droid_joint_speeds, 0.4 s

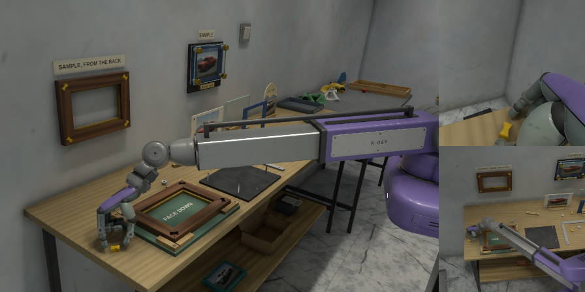R joints -28 84 293 32 -52 -8, 762 503 27, -28 36 -89, 84 55 -4, 16, tips 15 23 122, 15 72 123, 6 37 87, -8 31 79, -18 33 70. Torso joints 587. Base. Camera 309 1113 578, 30 -88 -37, -94 -35 6

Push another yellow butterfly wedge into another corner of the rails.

[0.00, -0.03, 0.003, 0.01, 0.02, -0.02, 0.82, 0.000, 0.000, 0.000, 0.000, 0.000, 0.000, 0.000, 0.000, 0.000, 0.000, 0.000, 0.000, 0.000, 0.000, 0.000, 0.000, 0.000, 0.000, 0.000]
